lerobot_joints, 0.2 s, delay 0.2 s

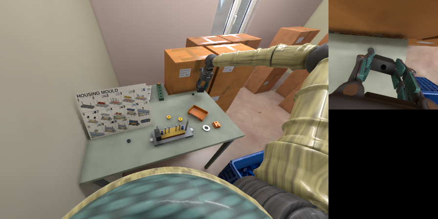R joints 125 54 37 88 109 62 -148, 815 -500 89, 12 0 -99, -17 -99 -2, 55. Torso joints 574. Base. Head -13 46. Camera 129 -20 624, 68 -16 -72, -23 -97 0
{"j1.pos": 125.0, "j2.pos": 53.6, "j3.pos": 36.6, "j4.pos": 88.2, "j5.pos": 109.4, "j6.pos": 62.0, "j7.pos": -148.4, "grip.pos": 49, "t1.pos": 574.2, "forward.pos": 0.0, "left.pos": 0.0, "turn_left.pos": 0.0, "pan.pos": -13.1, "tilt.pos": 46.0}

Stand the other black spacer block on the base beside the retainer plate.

{"j1.pos": 134.3, "j2.pos": 53.9, "j3.pos": 33.1, "j4.pos": 98.8, "j5.pos": 110.2, "j6.pos": 65.2, "j7.pos": -125.2, "grip.pos": 42, "t1.pos": 573.7, "forward.pos": 0.0, "left.pos": 0.0, "turn_left.pos": 0.0, "pan.pos": -13.1, "tilt.pos": 46.0}
